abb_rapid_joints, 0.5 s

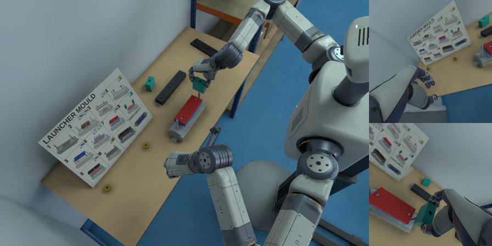R joints 103 36 -100 117 61 -85 95, 530 -101 197, 0 0 -100, 98 -18 0, 53, tips 15 12 125, 24 80 125, 6 80 125, -10 43 56, -22 42 51. L joints 73 81 -56 133 69 -84 55, 450 320 243, -1 0 -100, -100 -9 1, 23, tips 14 -28 125, 24 -65 125, 6 -66 126, -10 -40 66, -22 -39 60. Torso joints 666. Base. Camera 324 591 1045, 19 -48 -86, -93 -37 0
T_ROB_R: MoveAbsJ [102.8,35.8,-99.7,117.5,60.9,-85.0,94.6], vmax, fine, tool0;
T_ROB_R: g_MoveTo 52.6;
T_ROB_R: Set_thumb [14.7,11.9,124.6];
T_ROB_R: Set_index [23.6,79.5,125.4];
T_ROB_R: Set_middle [6.4,79.5,125.4];
T_ROB_R: Set_ring [-10.3,43.1,55.9];
T_ROB_R: Set_little [-22.0,41.7,50.9];
T_ROB_L: MoveAbsJ [72.9,80.6,-55.8,132.7,69.4,-83.8,55.2], vmax, fine, tool0;
T_ROB_L: g_MoveTo 22.7;
T_ROB_L: Set_thumb [14.5,-27.8,124.6];
T_ROB_L: Set_index [23.7,-65.0,125.0];
T_ROB_L: Set_middle [5.9,-65.9,125.7];
T_ROB_L: Set_ring [-10.0,-39.9,66.0];
T_ROB_L: Set_little [-21.5,-39.1,59.5];
Set_torso [665.8];
Set_base [0.0,0.0,0.0];

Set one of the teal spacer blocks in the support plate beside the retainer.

T_ROB_R: MoveAbsJ [99.7,35.7,-102.8,117.5,56.9,-82.0,96.4], vmax, fine, tool0;
T_ROB_R: g_MoveTo 37.9;
T_ROB_R: Set_thumb [15.3,32.9,121.6];
T_ROB_R: Set_index [22.8,70.1,124.4];
T_ROB_R: Set_middle [5.6,68.3,123.3];
T_ROB_R: Set_ring [-10.7,42.6,55.5];
T_ROB_R: Set_little [-21.6,41.7,50.8];
T_ROB_L: g_MoveTo 22.9;
T_ROB_L: Set_thumb [14.6,-27.3,123.8];
T_ROB_L: Set_index [23.8,-65.0,125.0];
T_ROB_L: Set_middle [5.9,-66.3,124.9];
T_ROB_L: Set_ring [-10.0,-39.9,65.8];
T_ROB_L: Set_little [-21.1,-39.2,58.9];
Set_base [0.1,0.0,0.0];
